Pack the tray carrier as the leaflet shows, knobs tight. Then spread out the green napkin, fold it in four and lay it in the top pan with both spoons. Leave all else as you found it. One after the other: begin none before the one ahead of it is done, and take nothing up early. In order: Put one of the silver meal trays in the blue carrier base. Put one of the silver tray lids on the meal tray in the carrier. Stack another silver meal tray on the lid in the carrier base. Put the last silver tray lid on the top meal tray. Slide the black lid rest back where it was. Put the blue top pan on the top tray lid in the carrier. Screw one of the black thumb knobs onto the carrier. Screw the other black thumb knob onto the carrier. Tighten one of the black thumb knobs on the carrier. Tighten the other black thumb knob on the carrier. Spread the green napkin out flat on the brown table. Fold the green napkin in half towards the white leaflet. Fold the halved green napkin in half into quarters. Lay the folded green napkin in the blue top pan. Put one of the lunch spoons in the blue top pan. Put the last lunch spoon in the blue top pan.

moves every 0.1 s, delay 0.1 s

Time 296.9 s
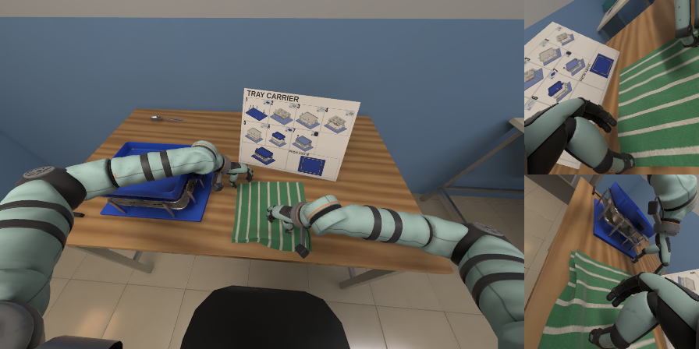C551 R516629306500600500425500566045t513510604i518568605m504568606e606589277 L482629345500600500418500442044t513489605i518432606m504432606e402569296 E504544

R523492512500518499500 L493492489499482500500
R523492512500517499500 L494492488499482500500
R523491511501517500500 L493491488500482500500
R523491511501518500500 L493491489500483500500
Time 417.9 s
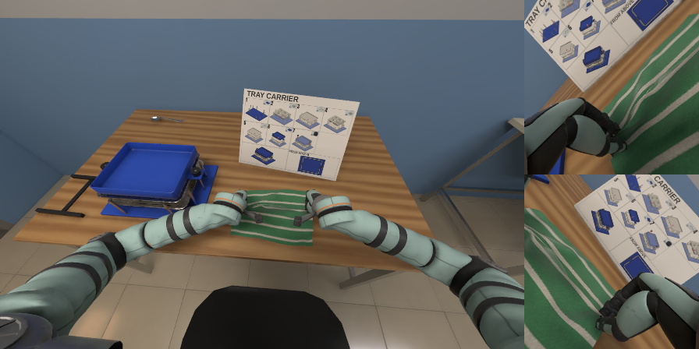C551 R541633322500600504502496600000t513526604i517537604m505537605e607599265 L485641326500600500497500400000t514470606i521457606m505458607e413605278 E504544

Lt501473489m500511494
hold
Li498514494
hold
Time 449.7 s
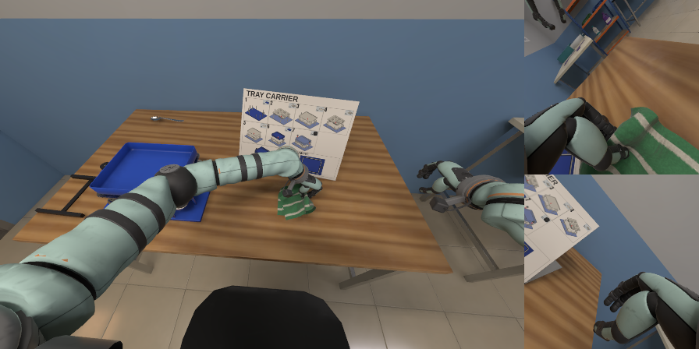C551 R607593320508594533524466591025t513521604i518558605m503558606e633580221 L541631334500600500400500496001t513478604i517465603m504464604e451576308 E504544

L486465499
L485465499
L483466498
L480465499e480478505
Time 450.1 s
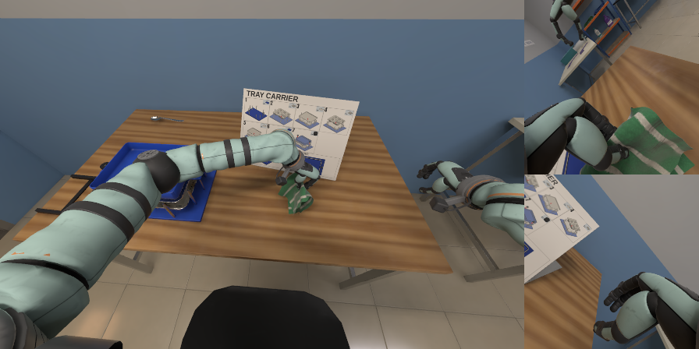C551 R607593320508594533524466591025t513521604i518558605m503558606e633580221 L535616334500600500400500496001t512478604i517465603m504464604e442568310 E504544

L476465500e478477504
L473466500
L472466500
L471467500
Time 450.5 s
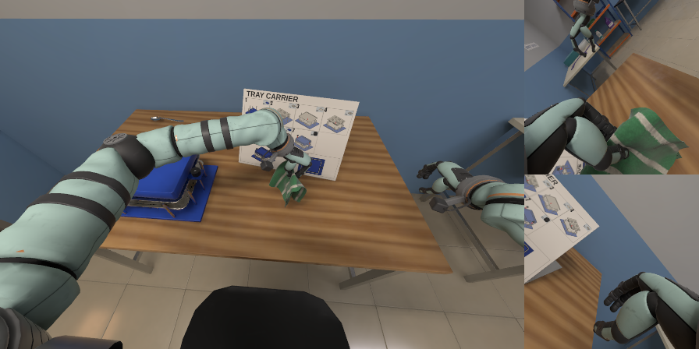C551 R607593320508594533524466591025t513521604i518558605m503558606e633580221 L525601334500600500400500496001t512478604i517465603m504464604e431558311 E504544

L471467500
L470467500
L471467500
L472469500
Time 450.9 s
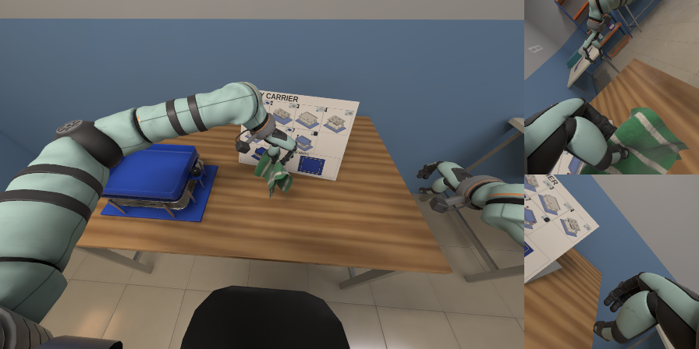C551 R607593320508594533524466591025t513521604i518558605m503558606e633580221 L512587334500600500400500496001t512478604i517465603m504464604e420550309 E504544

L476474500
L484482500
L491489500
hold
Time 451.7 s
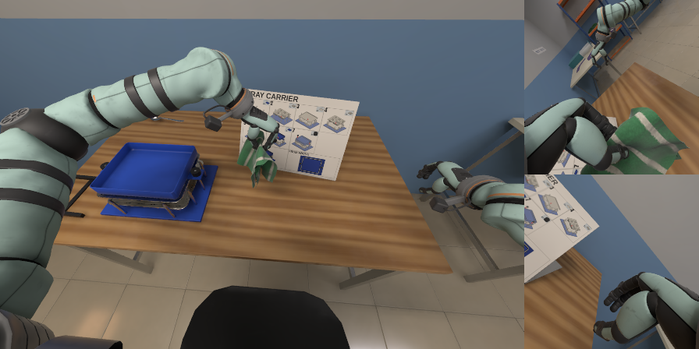C551 R607593320508594533524466591025t513521604i518558605m503558606e633580221 L504577335500600500400500496001t512478604i517465603m504464604e415545307 E504544

hold
hold
hold
E508496
E532486
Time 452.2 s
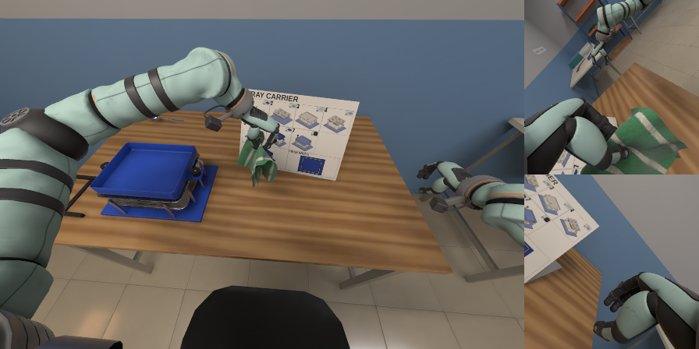C551 R608593319509594533525466591025t513521604i518558605m503558606e633580220 L504577335500600500400500496001t512478604i517465603m504464604e415545308 E504544

E561475
E580467
E579467
E557476
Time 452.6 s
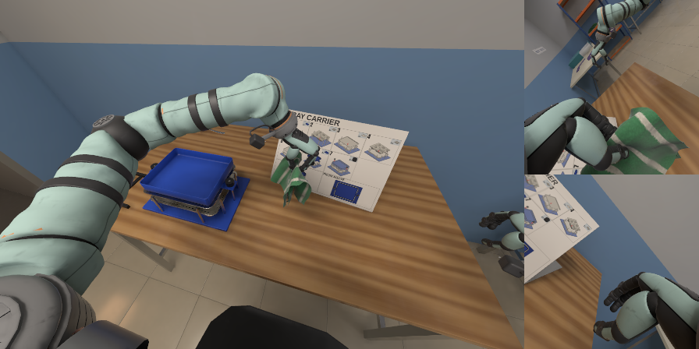C543 R628595284518594529550466580025t513521604i518558605m503558606e624583182 L534580329500600500403500525001t512478604i517465603m504464604e441548328 E521537

hold
hold
hold
hold
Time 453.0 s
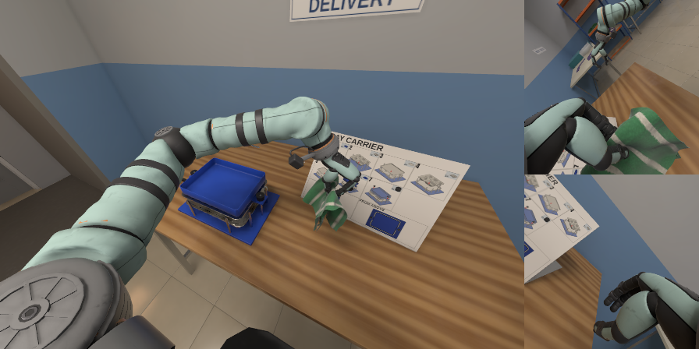C540 R633596270521594527558466574025t513521604i518558605m503558606e618584169 L544581324500600500406500535001t512478604i517465603m504464604e452549334 E527534

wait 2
L495498504500498499500
L491497511500495499500
L484495520501490499500
L478493528501486499500
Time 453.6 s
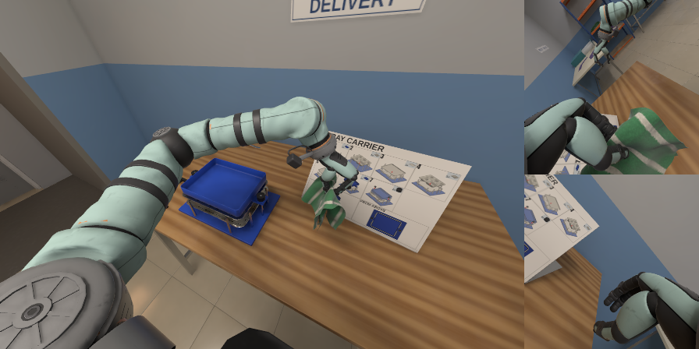C540 R633596270521594527558466574025t513521604i518558605m503558606e618584169 L542580328501600500405501530001t512478604i517465603m504464604e447548334 E527534

L474493533500483498500
L473493536500482498500
L473492537500482499500
L473492537500482499500
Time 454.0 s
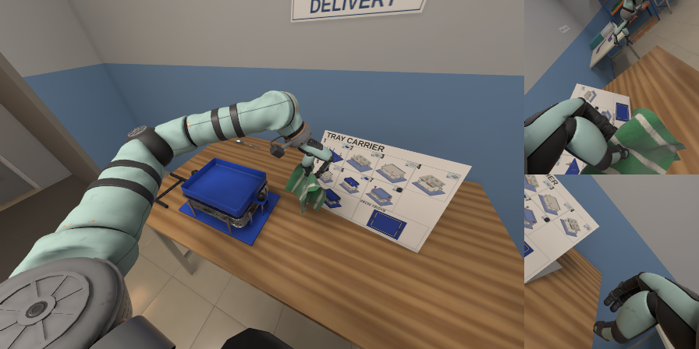C540 R633596270521594527558466574025t513521604i518558605m503558606e619584169 L531578343503600501400503505001t512478604i517465603m504464604e435546332 E527534

L473493537500481498500
L473493537501481498500
L473492537501482499500t503477492
L473493537500482499500
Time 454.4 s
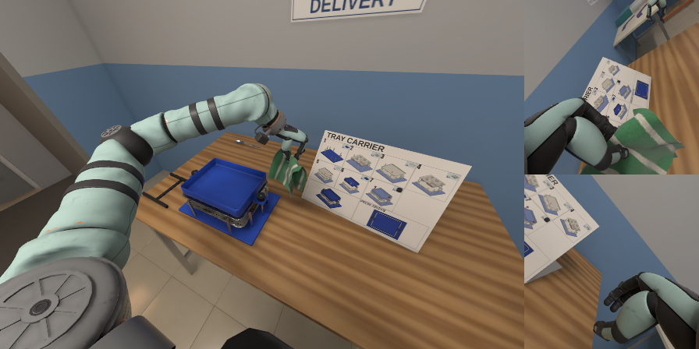C540 R633596270521594527558466574025t513521604i518558605m503558606e619584169 L519575360506600502403506476001t512478604i517465603m504464604e426544329 E527534

L472495537500482499500
L471497536500482499500
L472498534500483500500
L473499532500484501500
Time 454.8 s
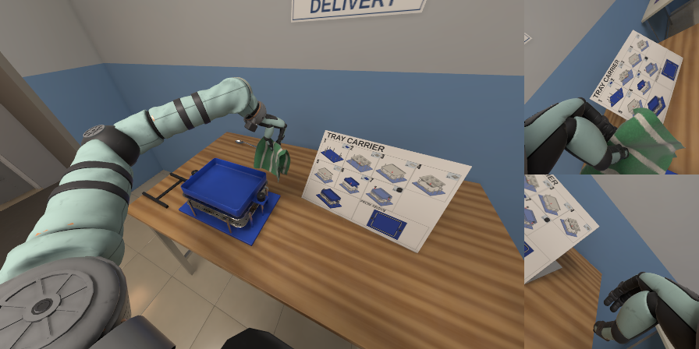C540 R634596270521594527558466574025t513521604i518558605m503558606e619584169 L507574376507600503413507451001t512478604i517465603m504464604e422543327 E527534

L474501531500485501500
L474502530500485501500
L474503529499485501500e501497500
L474503529499486501500
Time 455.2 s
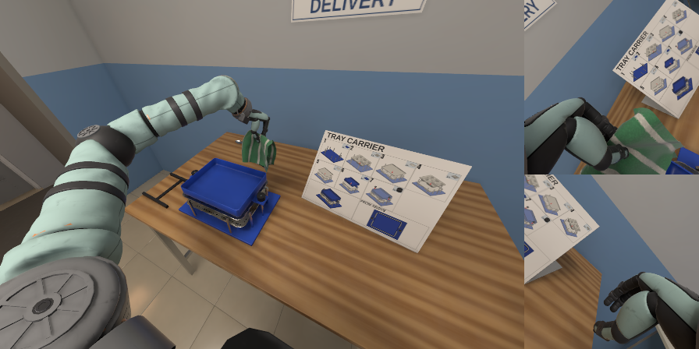C540 R634596270521594527558466574025t513521604i518558605m503558606e619584169 L495575390505600502427505432001t512478604i517465603m504464604e421542326 E527534

L473504529499486502500
L473505528499486502500
L474506528499487502500
L475507526500487502500
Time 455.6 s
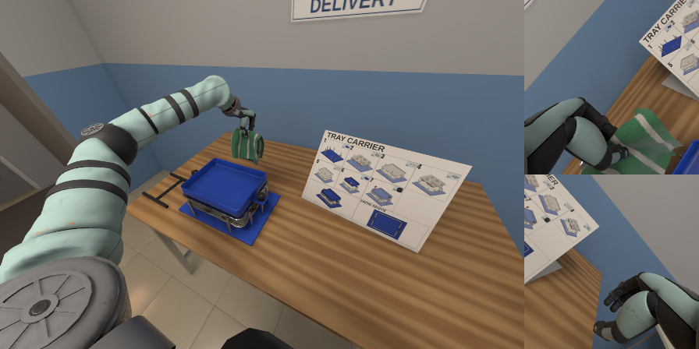C541 R633596270521594527558466574025t513521604i518558605m503558606e619584169 L484577403502600501443502418001t512478604i517465603m504464604e424543328 E527534

L479514517502490501500
L485522507503493499500
L489526497505497498500
L491526490506499497500
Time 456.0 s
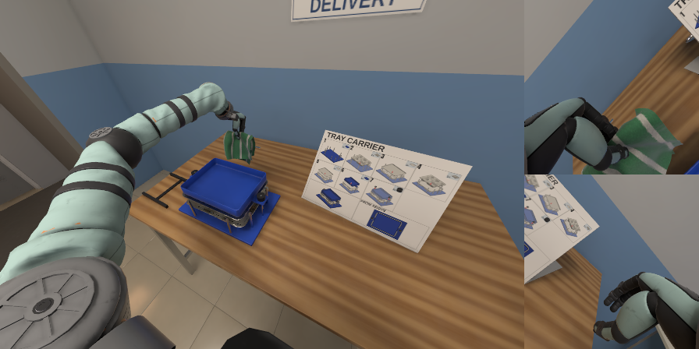C541 R633596270521594527558466574025t513521604i518558605m503558606e618584169 L475585410502600503454504411001t512478604i517465603m504464604e420546326 E527534

L490521482507500496500
L487514475509500496500
L485508471509500495500
L485506471509500495500
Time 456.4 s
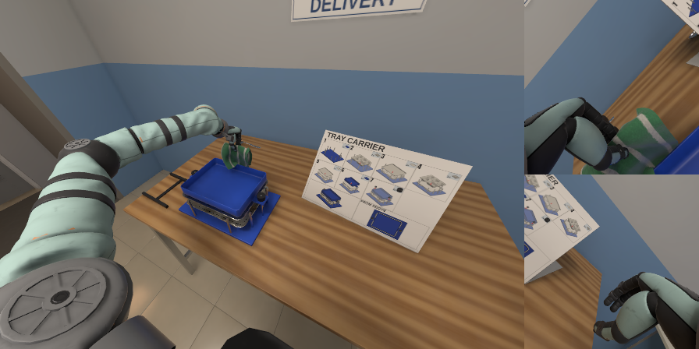C541 R633596270521594527558466574025t513521604i518558605m503558606e619584169 L471594402507598516455517412001t512478604i517465603m504464604e406547318 E527534

L486508471509500495500
L486511472509500495500
L487515475508500495500
L488518477507500496500
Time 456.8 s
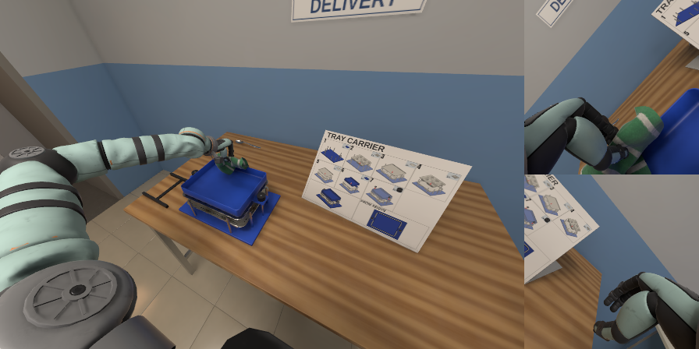C540 R634596270521594527558466574025t513521604i518558605m503558606e619584169 L465599390515594530457533416001t512478604i517465603m504464604e396545308 E527534

L489520478506501497500
L490520479505501497500
L489519480
L489518481e494501492
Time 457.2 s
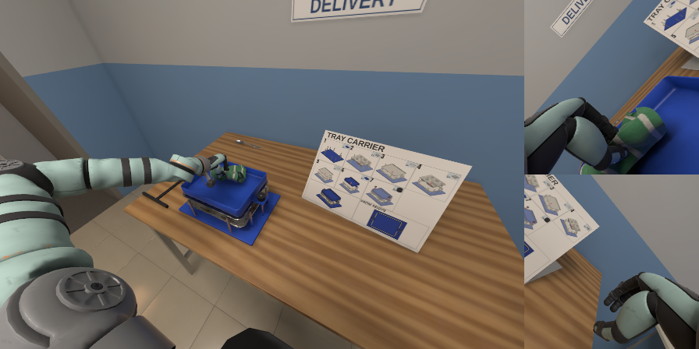C540 R634596270521594527558466574025t513521604i518558605m503558606e619584169 L461608381519591537458542419001t512478604i517465603m504464604e390548302 E527534

L490515481499499501500
L491511482498500501500
L491508483497500501500
L491507483496500502500
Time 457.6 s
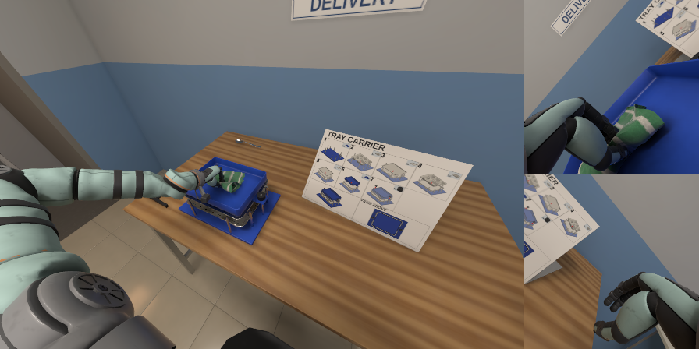C541 R633596270521594527558466574025t513521604i518558605m503558606e619583169 L456614373519592535458540418001t512478604i517465603m504464604e388545299 E527534

L492506485496500502500
L493505488496500502500t503476492
L495504493
hold
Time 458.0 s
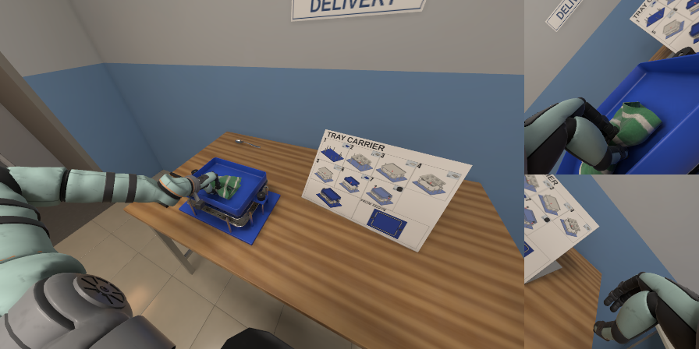C541 R634596270521594527558466574025t513521604i518558605m503558606e619583170 L454615368516594531457535417002t512479604i517464603m504464604e388541298 E527534

L498503499
hold
Lt503476493
L498503499499500501500t502482495i499504497m500498499
L498502499t501494499i501487502m500489500
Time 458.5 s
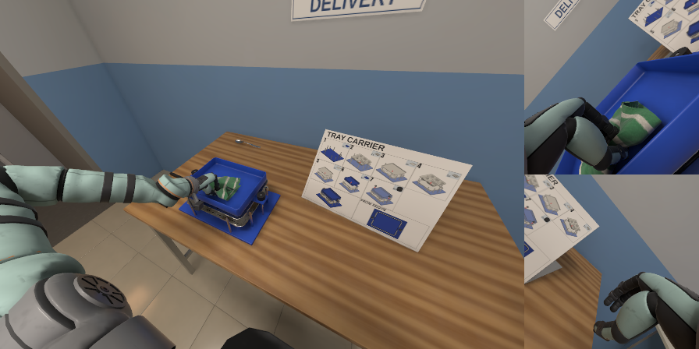C541 R634596270521594527558466574025t513521604i518558605m503558606e619583170 L453616367516594530457534416003t512479604i517463603m504463604e388541298 E527534

L498502498498500501500t501504500i501477502m500476501
L498501498t501506500m500478501
L499499498499500501500t500509501i501482500m500484501
L499498498498500501500t500510501i500493499m500494500
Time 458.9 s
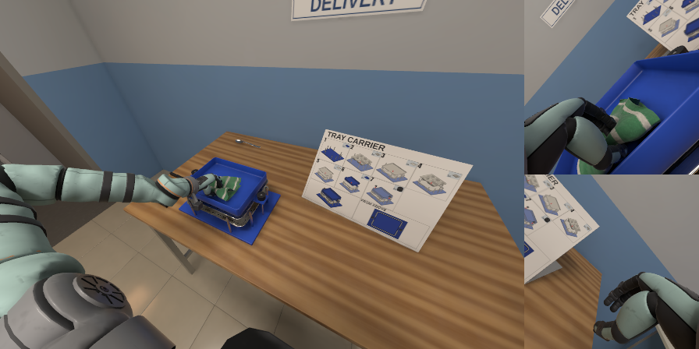C541 R634596270521594527558466574025t513521604i518558605m503558606e619583169 L453616366515595528457531416025t513478603i518440605m504440605e388539297 E527534

L498499498498500501500t500510501i500498500
L498499497499500501500t500509501
L498499497498500501500
L498499498498500501500t500507501
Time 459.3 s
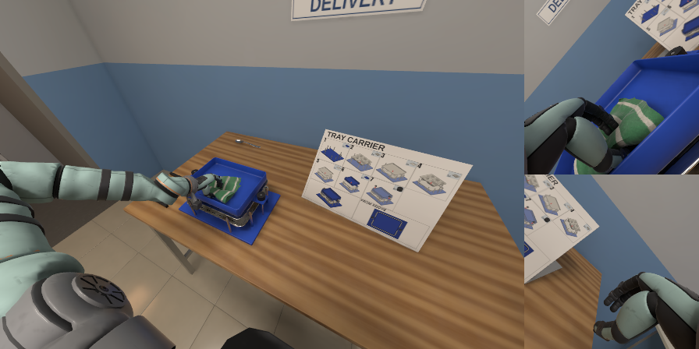C541 R633596270521594527558466574025t513521604i518558605m503558606e619583169 L452616365513596525456528415032t513483604i518438605m504438605e388538297 E527534

L499499498499500501500
L499498498498500501500
L498495498497500502500t499505501
L498491497496500502500
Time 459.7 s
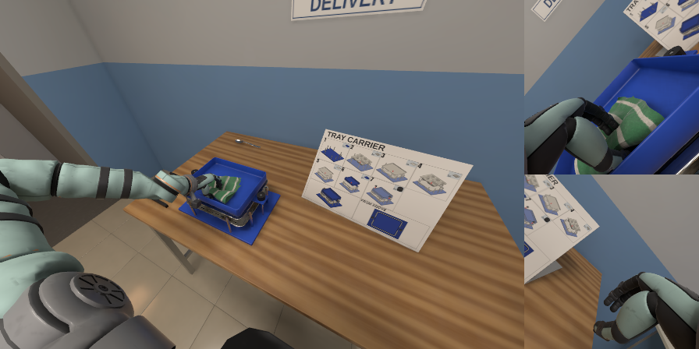C541 R633596270521594527558466574025t513521604i518558605m503558606e619583169 L452615364511597521456524414035t513486605i518438605m504438605e389536296 E527534

L499484497494500503500t499502500
L499478499492500505500
L500476500492500505500t500497499
L502475502492500504500t500496499
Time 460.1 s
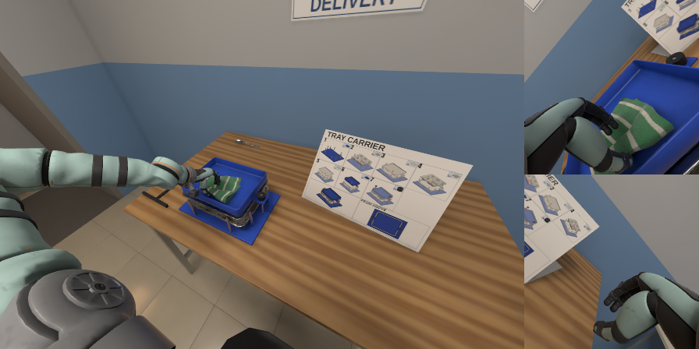C541 R634596270521594527558466574025t513521604i518558605m503558606e619583169 L451607364505599511455512412036t512487605i518438605m504438605e390531296 E527534

R500499500 L504471506492500503500t500496500
L505468509493500503500
L505474506495500502500
L503482503497500501500t500499500
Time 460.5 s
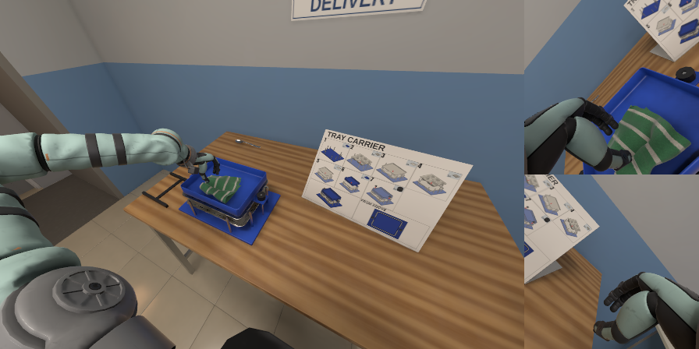C541 R634596270521594527558466574025t513521604i518558605m503558606e619583169 L453595367501600501454501411033t513484605i518438605m504438605e390531297 E527534

L501490502
hold
L500499499500500500500
hold
L499499500
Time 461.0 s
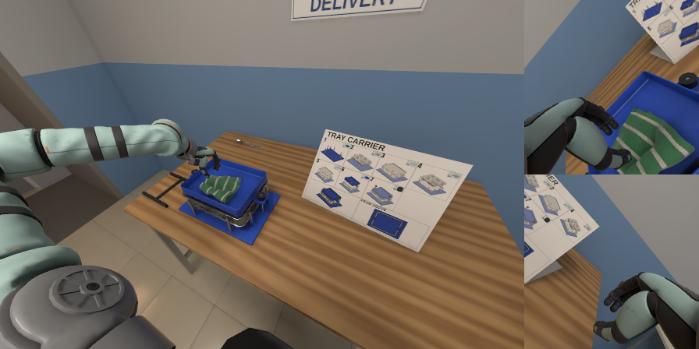C541 R634596270521594527558466574025t513521604i518558605m503558606e619583169 L453593367500600499454500411032t513483605i518438605m504438605e391531297 E527534

L498502503
L496508507500499500500
L493516515500497500500
L491522521500496500500
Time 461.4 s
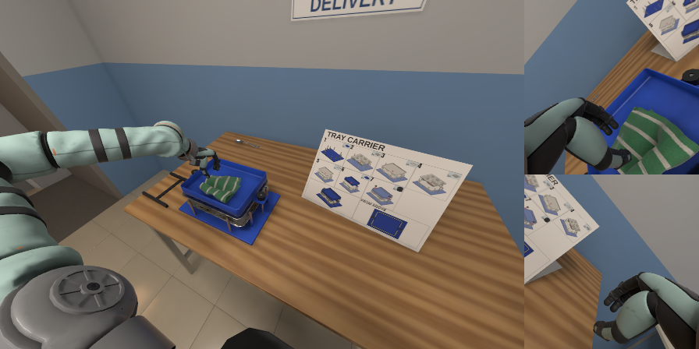C541 R634596270521594527558466574025t513521604i518558605m503558606e619583170 L452597371500600499456499410032t513483605i518438605m504438605e391535300 E527534

L492524519500497500500
L494523512501498500500
L496521503
L497519497
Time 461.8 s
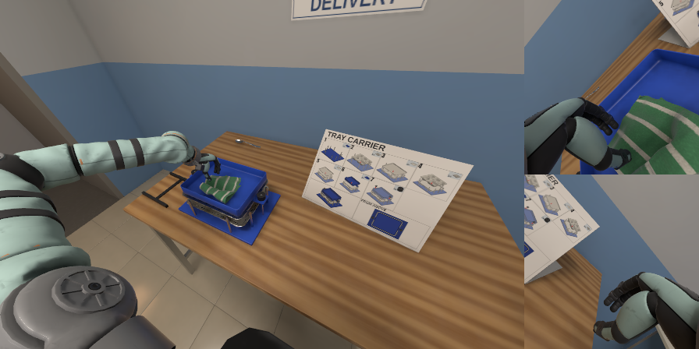C541 R634596270521594527558466574025t513521604i518558605m503558606e619583169 L449607377500600499459499409032t513483605i518438605m504438605e392542303 E527534

L496515493
L496510491
L495508489
L494507489
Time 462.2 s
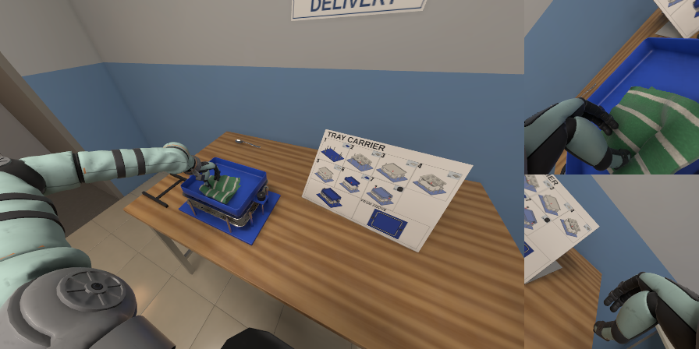C541 R634596270521594527558466574025t513521604i518558605m503558606e619583169 L447614374500600500459500409032t513483605i518438605m504438605e391543302 E527534

L495506490
L496505492
L498503494
L499499497
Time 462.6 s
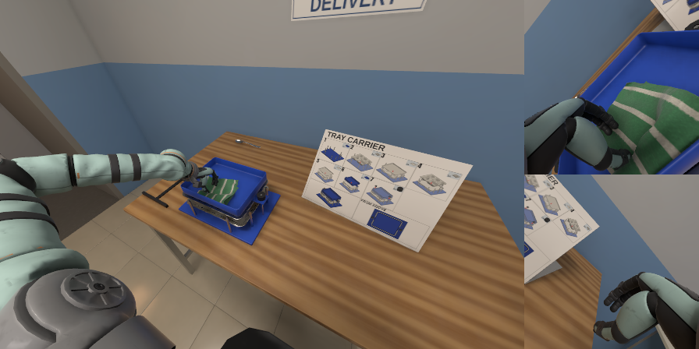C541 R634596270521594527558466574025t513521604i518558605m503558606e619583169 L446617371500600500459500409032t512483605i518438605m504438605e390542301 E527534

L499495499m500500501
L499489499
L500482499
L501476499
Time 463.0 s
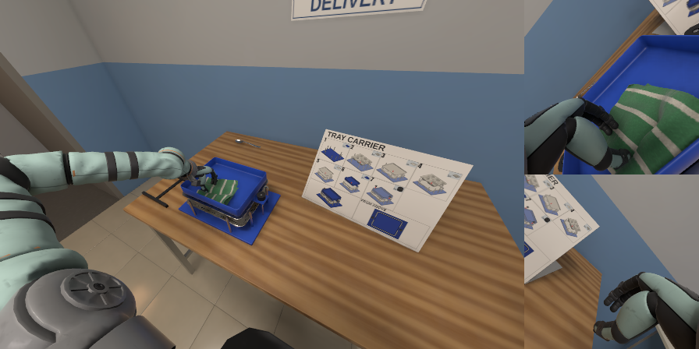C541 R634596270521594527558466574025t513521604i518558605m503558606e619583169 L446613370500600500459500409032t512483605i518438605m504438606e390539299 E527534

L504472496
L507470493
L510467492
L511468491
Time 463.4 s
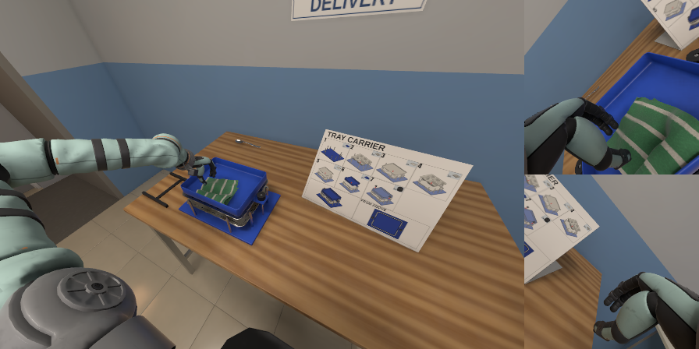C541 R634596270521594527558466574025t513521604i518558605m503558606e619583169 L449600369500600500459500409032t512483605i518438605m504438606e390532297 E527534

L509476492
L505484495
L502492497
L500497499
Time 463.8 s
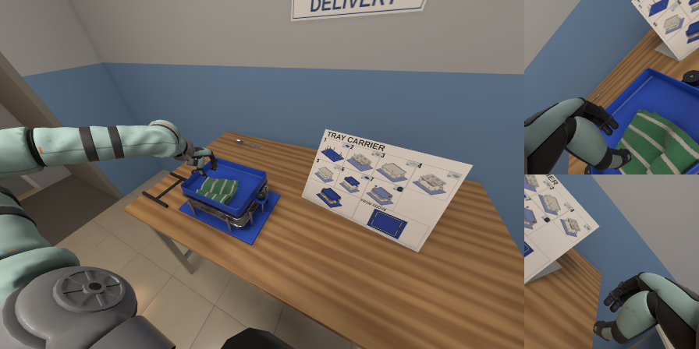C541 R634596270521594527558466574025t513521604i518558605m503558606e619583169 L451593367500600500459500409032t512483605i518438605m504438606e390529296 E527534

hold
hold
E498500
E484501
E459503
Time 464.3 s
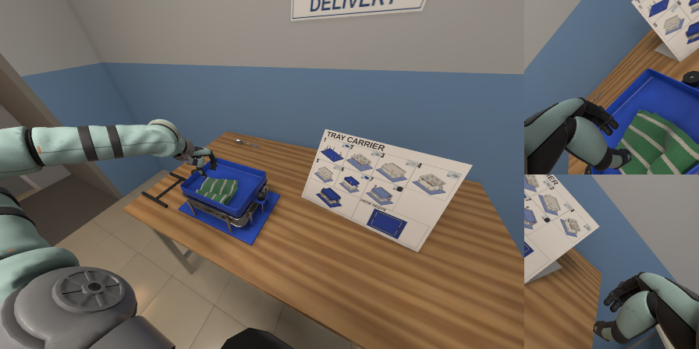C541 R633596272520594528557466575025t513521604i518558605m503558606e620583171 L449593366500600500461500408032t512483605i518438605m504438606e389529294 E526534

E426504
E396506
E371507
E357507
